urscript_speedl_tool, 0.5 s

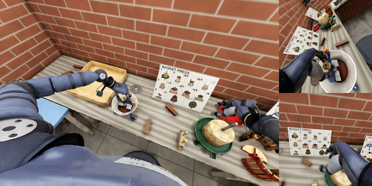R 374 468 231, -39 87 31, 63 0 78, 27, tips 15 18 125, 15 76 125, 6 44 74, -10 40 66, -21 39 60. L -111 609 381, -1 100 0, -100 -1 9, 38, tips 15 -20 125, 24 -74 126, 7 -73 126, -10 -40 66, -21 -39 60. Base. Head 17 55. Camera 1567, 0 82 57, 100 0 0

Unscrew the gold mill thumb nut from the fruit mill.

speedl(in_tool([0.000, 0.000, 0.000, 0.00, 0.00, 0.00]), a=5) # right
rq_move(183) # right
set_thumb([0.000, 0.000, 0.000]) # right
set_index([0.000, 0.000, 0.000]) # right
set_middle([0.000, 0.000, 0.000]) # right
set_ring([0.000, 0.000, 0.000]) # right
set_little([0.000, 0.000, 0.000]) # right
speedl(in_tool([-0.002, -0.002, 0.000, 0.00, 0.00, 1.94]), a=5) # left
rq_move(154) # left
set_thumb([0.000, 0.000, 0.000]) # left
set_index([0.000, 0.000, 0.000]) # left
set_middle([0.000, 0.000, 0.000]) # left
set_ring([0.000, 0.000, 0.000]) # left
set_little([0.000, 0.000, 0.000]) # left
set_base([0.000, 0.000, 0.000])
set_head([0.00, 0.00])
